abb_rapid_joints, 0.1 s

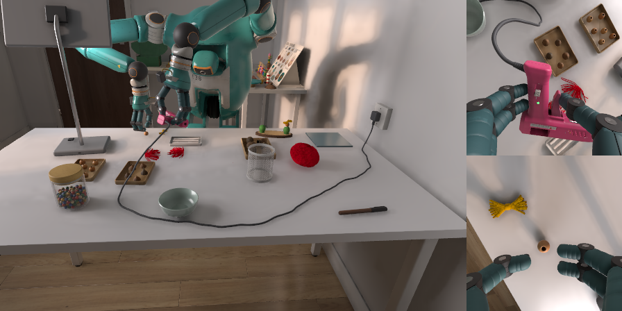R joints 73 75 -81 132 67 -71 85, 334 -235 26, 0 0 -100, 99 -12 0, 30, tips 0 -24 130, 12 23 131, -12 23 131. L joints 128 25 -121 64 -42 49 -74, 601 -47 176, 13 -23 -96, -49 -86 14, 37, tips 0 27 146, 12 -27 147, -12 -27 147. Torso joints 441. Base. Camera 1417 193 452, -90 -5 -43, -7 100 3
T_ROB_R: MoveAbsJ [73.3,75.0,-80.5,131.5,67.3,-71.3,84.6], vmax, fine, tool0;
T_ROB_R: g_MoveTo 30.0;
T_ROB_R: Set_thumb [0.0,-24.2,129.8];
T_ROB_R: Set_index [11.5,22.9,130.9];
T_ROB_R: Set_middle [-11.5,23.0,130.9];
T_ROB_L: MoveAbsJ [128.3,25.2,-120.9,63.7,-42.2,49.2,-74.2], vmax, fine, tool0;
T_ROB_L: g_MoveTo 36.9;
T_ROB_L: Set_thumb [0.0,26.7,145.6];
T_ROB_L: Set_index [11.5,-27.4,146.8];
T_ROB_L: Set_middle [-11.5,-27.1,147.2];
Set_torso [441.0];
Set_base [0.0,0.0,0.0];

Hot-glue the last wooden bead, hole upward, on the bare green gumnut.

T_ROB_R: MoveAbsJ [73.4,72.7,-82.9,130.0,65.0,-70.1,86.1], vmax, fine, tool0;
T_ROB_R: g_MoveTo 30.1;
T_ROB_R: Set_thumb [0.0,-24.0,129.9];
T_ROB_R: Set_index [11.5,22.8,131.0];
T_ROB_R: Set_middle [-11.5,23.3,131.0];
T_ROB_L: MoveAbsJ [128.4,25.3,-120.8,63.7,-42.1,49.3,-74.2], vmax, fine, tool0;
T_ROB_L: g_MoveTo 21.8;
T_ROB_L: Set_thumb [0.0,17.0,142.7];
T_ROB_L: Set_index [11.5,-20.4,145.7];
T_ROB_L: Set_middle [-11.5,-19.2,145.2];
Set_base [0.1,0.1,0.0];
